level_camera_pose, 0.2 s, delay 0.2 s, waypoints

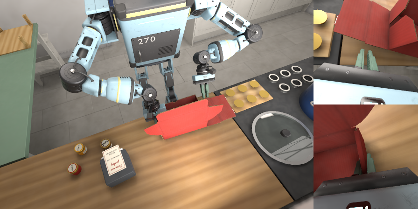R -26 764 368, 24 85 -46, -96 16 -22, 9. L 228 751 557, 13 73 -67, -98 -2 -20, 10. Base. Camera 1629, -5 83 56, 100 6 0
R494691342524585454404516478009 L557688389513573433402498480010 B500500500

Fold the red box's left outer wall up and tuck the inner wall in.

R493691342528585455405520478004 L558691384516559421402499479011
